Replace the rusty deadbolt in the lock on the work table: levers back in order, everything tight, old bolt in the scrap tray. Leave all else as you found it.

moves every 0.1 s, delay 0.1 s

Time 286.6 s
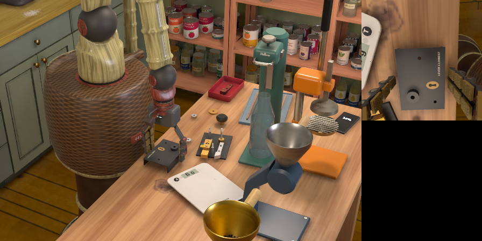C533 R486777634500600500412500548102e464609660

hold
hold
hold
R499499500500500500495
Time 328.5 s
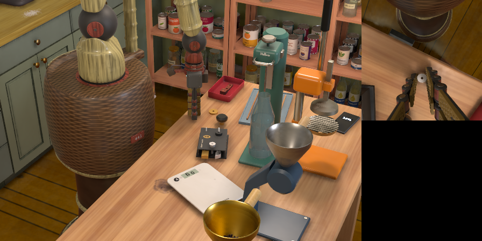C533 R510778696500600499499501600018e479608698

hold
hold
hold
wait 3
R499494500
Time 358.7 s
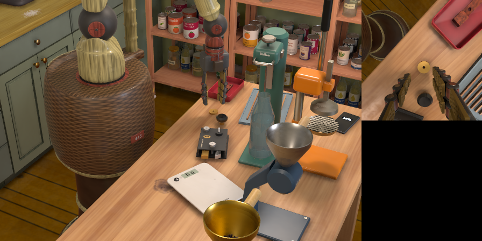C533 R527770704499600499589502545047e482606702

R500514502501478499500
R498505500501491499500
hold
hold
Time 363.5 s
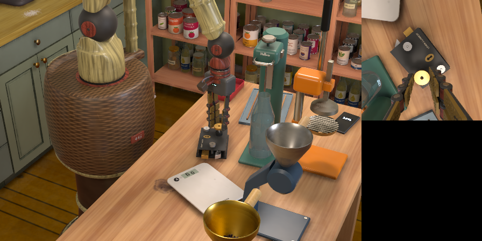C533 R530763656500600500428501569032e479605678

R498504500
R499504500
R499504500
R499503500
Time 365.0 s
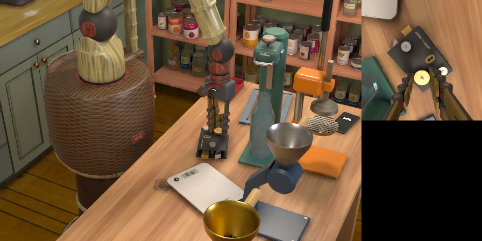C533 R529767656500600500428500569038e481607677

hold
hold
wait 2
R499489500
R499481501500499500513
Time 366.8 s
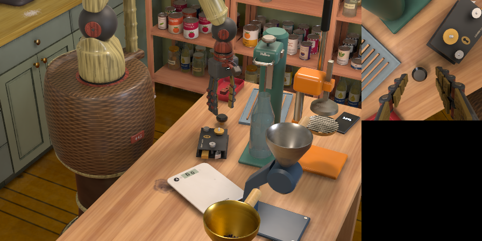C533 R534765685500600499427499432060e482604692

R498507501501478499500
R498501500
R499498500500499499500
hold
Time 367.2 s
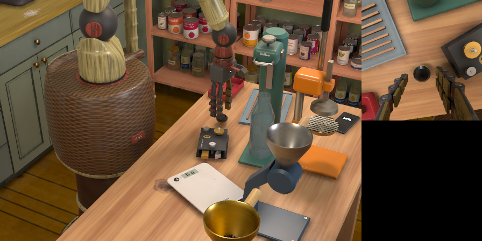C533 R534767685500600500442500419060e483606692

hold
R499507500
R498515500
R498518500
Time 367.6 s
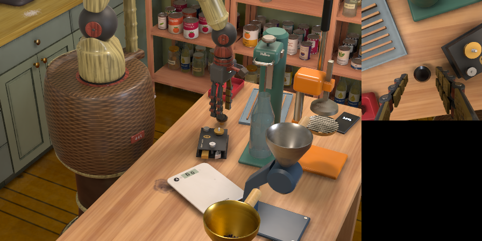C533 R534769685500600500442500419060e485608692

R498513500
R498506500
hold
hold
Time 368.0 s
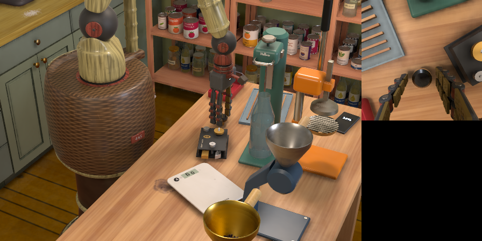C533 R534774685500600500442500419060e488610691

R499498500500500500476
hold
R499499500
hold
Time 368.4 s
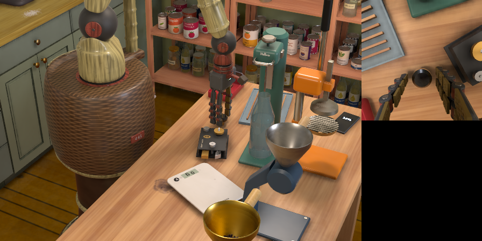C533 R534774685500600500442500419059e488610691

hold
hold
hold
hold
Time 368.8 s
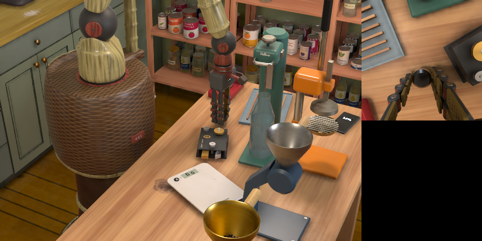C533 R534774685500600500442500419040e488610691

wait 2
R499493500
R499487500
R499475499
R497465497
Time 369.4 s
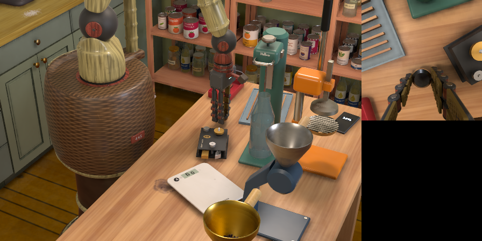C533 R534771685500600500442500419040e485607692

R496457487
R495457476
R494469464
R494483456
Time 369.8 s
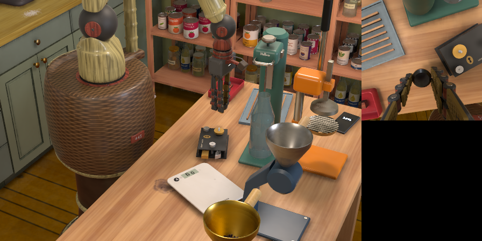C533 R533755679501600500442501419040e473599689

R494495456
R494500461
R494504469
R494507476
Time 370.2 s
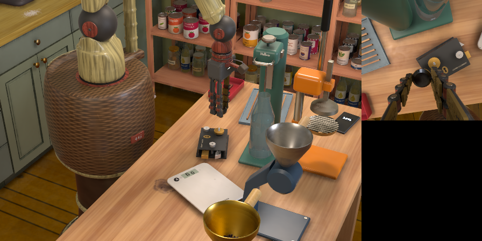C533 R531754662500600501442501419040e473599683

R496509485
R498509492
R499505497
hold
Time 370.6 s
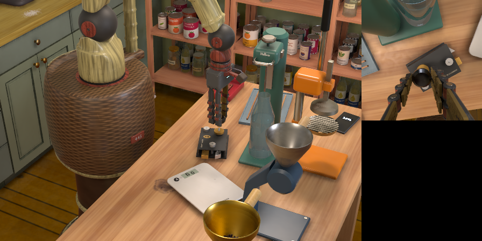C533 R530758657500600500442500419040e475602680

hold
hold
R498499500
R498501500
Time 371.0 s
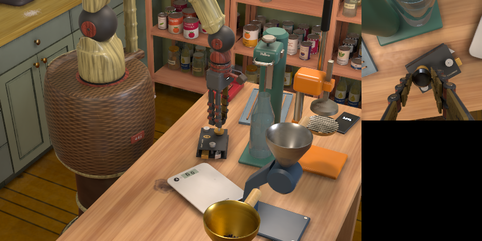C533 R530758657500600500442500419040e475602680

R498503500
R498504500
R498504500
R498503500
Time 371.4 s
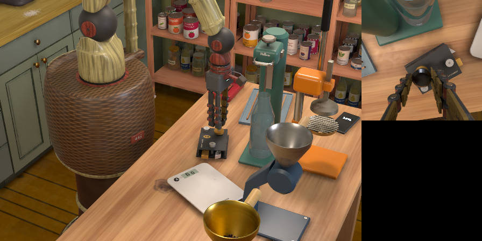C533 R529760657500600500442500419040e476603679

R498502501
R499498500
hold
hold
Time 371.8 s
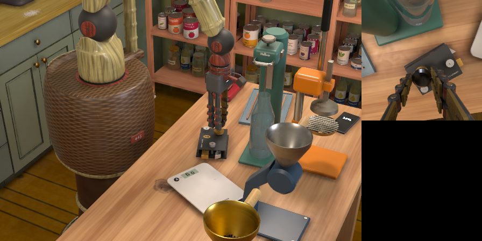C533 R529760656500600500442500419040e476603679

hold
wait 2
R499499501500524500500
R499499501500547500500
R498499501500559499500
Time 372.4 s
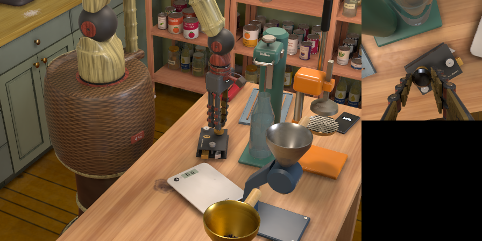C533 R530760657500600500426500433040e477603679

R498500500501559499500
R498500500501559499500
R498500500501559499500
R498500500501559499500
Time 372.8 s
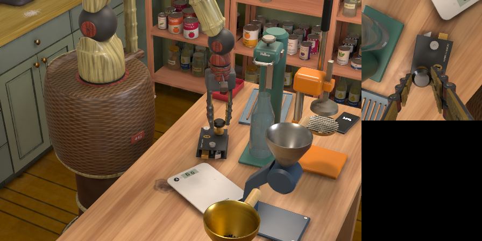C533 R530760657500600499400500509040e477603679

R498500501501560499500
R498500501500560499500
R498500501500560500500
R498500501500559499500
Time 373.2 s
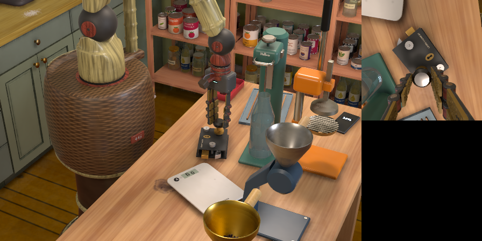C533 R530760656500600500440500580040e477603679

R498500501500559499500
R498500500500559499500
R498500500501560500500
R498500500501560499500
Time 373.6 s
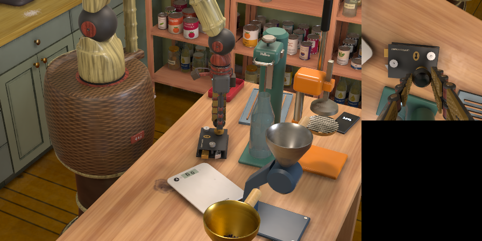C533 R530760657500600500519501598040e477603679

R498500501500559499500
R498500501500559499500
R498500501501559499500
R498500501501560499500
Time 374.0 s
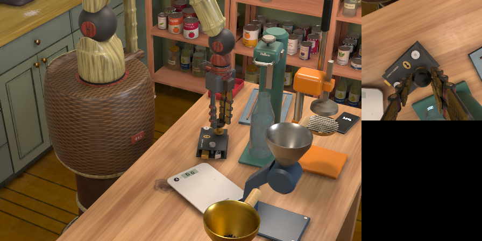C533 R529760657499600499586501551040e477603679

R498500501501557499500
R498500500501544499500
R498500500501530499500
R498500500500522499500
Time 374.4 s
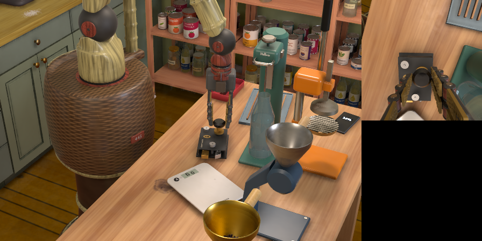C533 R529760657499600500599501484040e477603679

R499500501500520499500
R499500501500519499500
R499500500500522499500
R498500500500535499500
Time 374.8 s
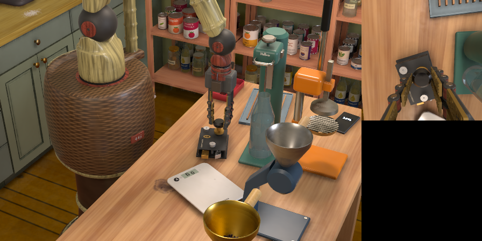C533 R529760657499600500590501457040e477603679

R498500500500549499500
R499500500500557499500
R499500500500557499500
R499500500500545499500
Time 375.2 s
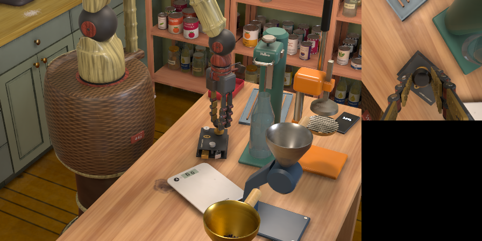C533 R529760657499600501543501410040e477603679

R498500500500530499500
R498500500500521499500
R498500500500520500500
R499500500500520500500
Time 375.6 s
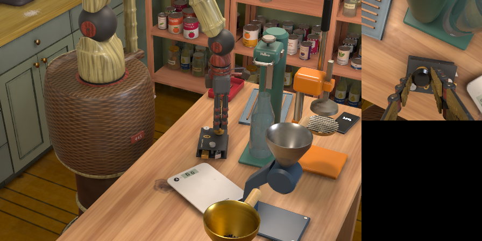C533 R529760657500600501501501400040e477603679

R498500500500518500500
R498499500500512500500
hold
hold
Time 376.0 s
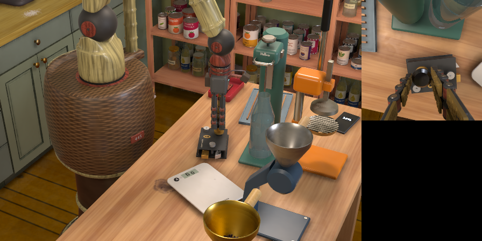C533 R529760657500600501480501402040e477603679

hold
R498500500500500500510
hold
hold
hold
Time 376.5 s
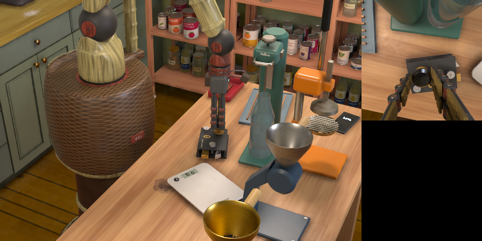C533 R529761657500600501479501402044e477603679

hold
hold
R499498500499487500500
R499498500499465500500
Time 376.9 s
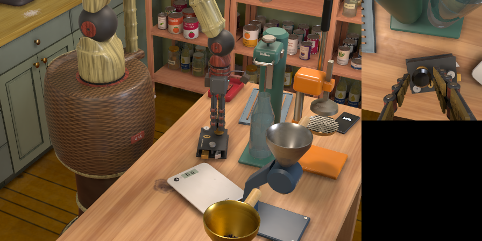C533 R529761657500600500485500401050e477603679

R499498500500448500500
R499498500500441500500
R499499500500440500500
R498499501500441500500
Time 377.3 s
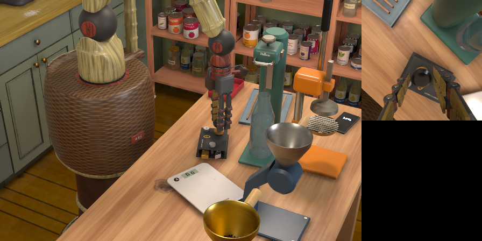C533 R529761657500600500559500419050e477603679

R498498500500441500500
R499498500500441500500
R499498500500441500500
R499499500500441500500
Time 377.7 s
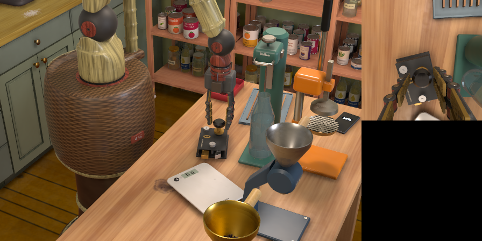C533 R529761657500600500599500489050e477603679

R498499500500440500500
R498499500499440500500
R498498500499441500500
R499498500500441500500
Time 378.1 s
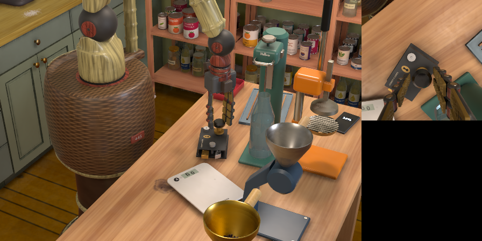C533 R529761657500600500574500567050e477603679

R499498500500441500500
R499499499500441500500
R499499500499440500500
R499499500499440500500
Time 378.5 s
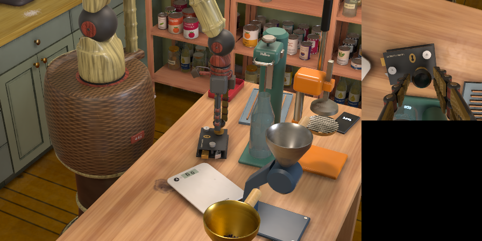C533 R529761657500600500500500600050e477603679

R498498500499441500500
R498498500500441500500
R499498500500441500500
R499499500500441500500
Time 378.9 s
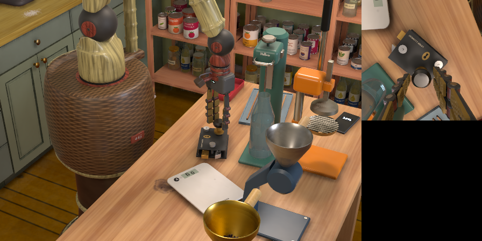C533 R529761657500600500426500567050e477603679

R499499500499441500500
R499499500499440500500
R499498500499440500500
R499498500500441500500
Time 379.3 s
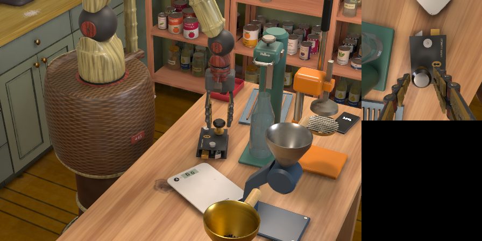C533 R529761657500600500401500490050e477603679

R498498500500441500500
R498499500500441500500
R498499500500453500500
R499498500500475500500
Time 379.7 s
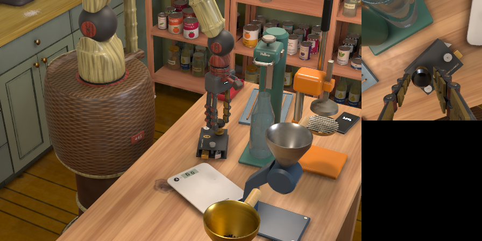C533 R529761657500600500437500423050e477603679

R499498500
hold
R498499500500501500486
hold
hold
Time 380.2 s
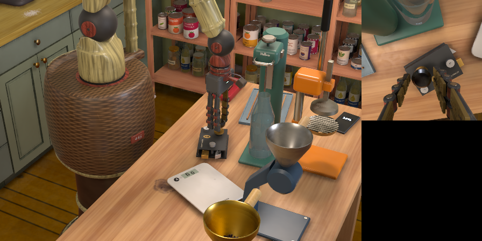C533 R529761657500600500441500419050e477603679

R499498500
hold
hold
hold
